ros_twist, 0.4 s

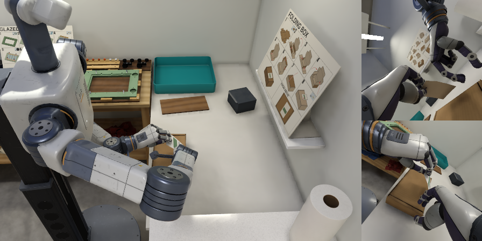R 426 -64 920, -8 2 -100, 19 98 1, 30, tips 15 24 125, 24 69 125, 7 69 125, -10 40 66, -22 39 59. L 402 45 972, 76 36 -54, -61 9 -79, 0, tips 14 -41 123, 24 -53 125, 6 -53 124, -10 -42 56, -22 -41 51. Base. Camera 328 -779 1854, 11 72 -68, 99 -15 1

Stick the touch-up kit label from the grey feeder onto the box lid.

right_twist: {linear: {x: 0.000, y: 0.005, z: -0.001}, angular: {x: 0.00, y: 0.00, z: 0.00}}
right_gripper: {position: 0.030}
right_thumb: {thumb_x: 0.000, thumb_y: 0.000, thumb_z: 0.000}
right_index: {index_x: 0.000, index_y: 0.000, index_z: 0.000}
right_middle: {middle_x: 0.000, middle_y: 0.000, middle_z: 0.000}
right_ring: {ring_x: 0.000, ring_y: 0.000, ring_z: 0.000}
right_little: {little_x: 0.000, little_y: 0.000, little_z: 0.000}
left_twist: {linear: {x: -0.020, y: 0.000, z: -0.042}, angular: {x: 0.16, y: -0.02, z: -0.12}}
left_gripper: {position: 0.000}
left_thumb: {thumb_x: 0.000, thumb_y: 0.000, thumb_z: 0.000}
left_index: {index_x: 0.000, index_y: 0.000, index_z: 0.000}
left_middle: {middle_x: 0.000, middle_y: 0.000, middle_z: 0.000}
left_ring: {ring_x: 0.000, ring_y: 0.000, ring_z: 0.000}
left_little: {little_x: 0.000, little_y: 0.000, little_z: 0.000}
cmd_vel: {linear: {x: 0.000, y: 0.000}, angular: {z: 0.000}}
